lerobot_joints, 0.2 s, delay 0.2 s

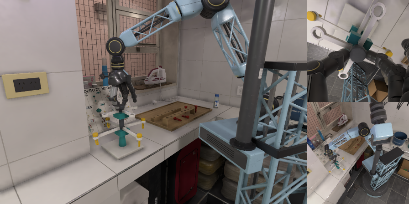R joints -49 24 20 97 -12 62 115, 357 581 250, 4 -4 -100, 74 -67 5, 31, tips 0 -28 176, 30 94 176, 0 25 178, -30 95 176. Torso joints 501. Base. Camera -502 727 503, 90 -34 -27, -35 -94 1
{"j1.pos": -48.9, "j2.pos": 24.1, "j3.pos": 19.9, "j4.pos": 96.9, "j5.pos": -12.4, "j6.pos": 61.9, "j7.pos": 115.5, "grip.pos": 20, "thumb_x.pos": 0.0, "thumb_y.pos": -28.4, "thumb_z.pos": 175.6, "index_x.pos": 30.3, "index_y.pos": 94.3, "index_z.pos": 176.2, "middle_x.pos": 0.0, "middle_y.pos": 25.4, "middle_z.pos": 177.6, "ring_x.pos": -30.3, "ring_y.pos": 94.5, "ring_z.pos": 176.1, "t1.pos": 500.9, "forward.pos": 0.0, "left.pos": 0.0, "turn_left.pos": 0.0}

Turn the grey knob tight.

{"j1.pos": -50.1, "j2.pos": 24.1, "j3.pos": 18.1, "j4.pos": 96.4, "j5.pos": -11.4, "j6.pos": 62.4, "j7.pos": 123.0, "grip.pos": 10, "thumb_x.pos": 0.0, "thumb_y.pos": -7.2, "thumb_z.pos": 168.2, "index_x.pos": 30.3, "index_y.pos": 94.2, "index_z.pos": 176.3, "middle_x.pos": 0.0, "middle_y.pos": -5.8, "middle_z.pos": 164.4, "ring_x.pos": -30.3, "ring_y.pos": 94.4, "ring_z.pos": 176.1, "t1.pos": 501.0, "forward.pos": 0.0, "left.pos": 0.1, "turn_left.pos": 0.0}
